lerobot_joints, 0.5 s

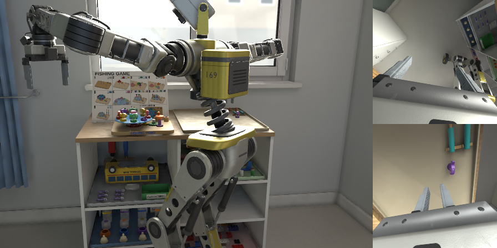R joints 68 106 -86 99 -86 73 33, 261 -570 869, 0 0 -100, -66 -75 0, 27. L joints 31 105 -16 108 107 -101 13, 309 465 1060, 0 0 -100, 0 -100 0, 110. Torso joints 385. Base. Camera -706 1015 1197, 61 -76 -24, -78 -63 1
{"right_j1.pos": 68.4, "right_j2.pos": 106.0, "right_j3.pos": -86.1, "right_j4.pos": 98.6, "right_j5.pos": -86.4, "right_j6.pos": 72.6, "right_j7.pos": 33.3, "right_grip.pos": 24, "left_j1.pos": 30.7, "left_j2.pos": 104.6, "left_j3.pos": -15.7, "left_j4.pos": 107.6, "left_j5.pos": 107.0, "left_j6.pos": -100.9, "left_j7.pos": 13.4, "left_grip.pos": 100, "t1.pos": 385.2, "forward.pos": 0.0, "left.pos": 0.0, "turn_left.pos": 0.0}

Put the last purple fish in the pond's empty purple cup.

{"right_j1.pos": 65.3, "right_j2.pos": 103.7, "right_j3.pos": -92.3, "right_j4.pos": 84.1, "right_j5.pos": -81.1, "right_j6.pos": 64.4, "right_j7.pos": 29.8, "right_grip.pos": 24, "left_j1.pos": 30.7, "left_j2.pos": 104.6, "left_j3.pos": -15.7, "left_j4.pos": 107.6, "left_j5.pos": 107.0, "left_j6.pos": -100.9, "left_j7.pos": 13.3, "left_grip.pos": 100, "t1.pos": 385.3, "forward.pos": -0.2, "left.pos": -0.1, "turn_left.pos": 0.0}
